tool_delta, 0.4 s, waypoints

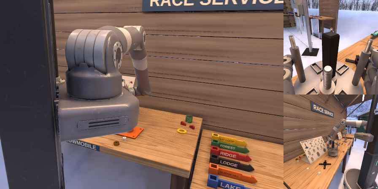R -221 332 1020, -90 19 -40, -40 1 92, 152, tips 0 -95 174, 30 85 178, 0 86 179, -30 86 178. Base. Camera 496, 1 27 96, 100 -5 0

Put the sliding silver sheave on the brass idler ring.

R500499492500500500500t500492495i500517493m500514494r500514494 B500500500
